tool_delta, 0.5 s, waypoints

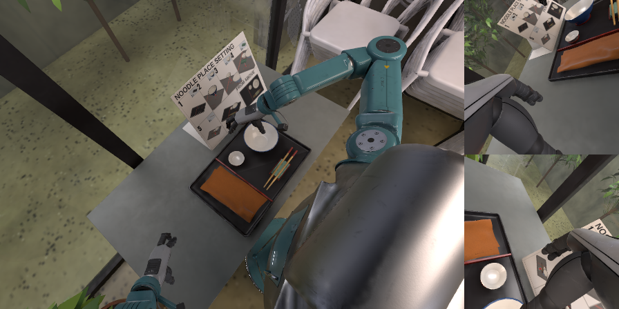R 10 677 388, 0 100 0, -100 0 7, 96, tips 15 -12 123, 21 106 124, 4 106 125. L -225 707 -27, 0 100 0, 9 0 -100, 96, tips 15 12 123, 21 -102 126, 4 -107 125. Base. Camera 1681, -6 91 40, 100 6 0

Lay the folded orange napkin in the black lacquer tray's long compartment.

done
